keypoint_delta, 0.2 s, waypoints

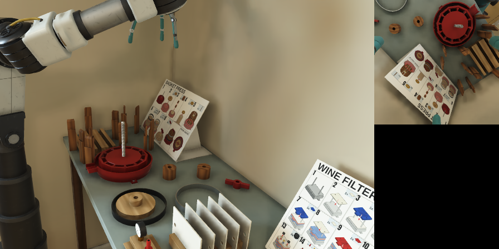R -105 155 1203, -3 100 1, -79 -3 62, 175, tips 0 -96 200, 83 48 200, -83 48 200. Base. Camera 674, 2 37 93, 100 -6 0

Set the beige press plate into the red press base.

R524554460503507516484494488 B500500500
